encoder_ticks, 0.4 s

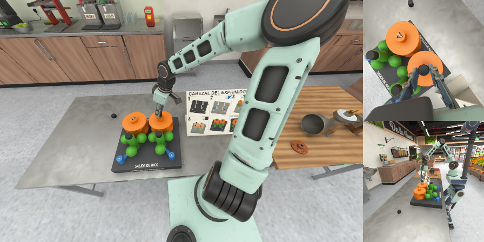R joints 36 32 64 118 -28 37 -22, 461 190 163, 13 27 -95, 90 -43 0, 33. Torso joints 373. Base. Camera -6 125 672, 60 -8 -80, -13 -99 0
2459,2408,2782,3388,1730,2466,1798,33,373,0,0,2048

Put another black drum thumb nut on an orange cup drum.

2445,2417,2761,3394,1716,2449,1805,0,373,0,0,2048
